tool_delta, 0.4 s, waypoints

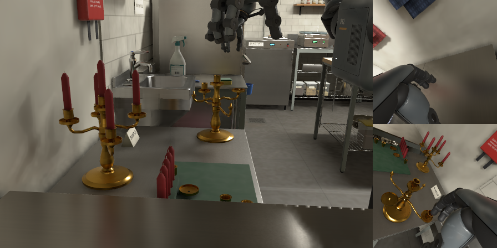R 208 126 1549, 2 100 -1, -80 1 -61, 53, tips 17 13 124, 27 83 125, 6 81 125, -13 40 66. L 94 19 539, 0 100 0, 86 0 51, 96, tips 17 13 122, 29 -106 123, 6 -107 125, -18 -107 121. Base. Camera 1280, 0 30 95, 100 -1 0

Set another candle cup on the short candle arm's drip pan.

R513601516499502495490t500504500i500495500m500495500r500500500 L500500500 B500500500
